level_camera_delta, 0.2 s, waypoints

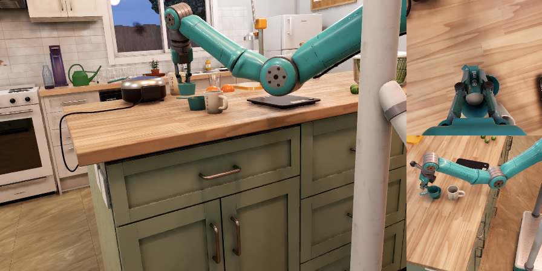R -77 95 1166, -3 93 36, 98 -5 20, 17. Camera 1103, -2 25 97, 100 7 0

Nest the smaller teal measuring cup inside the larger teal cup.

R529500518500512500497
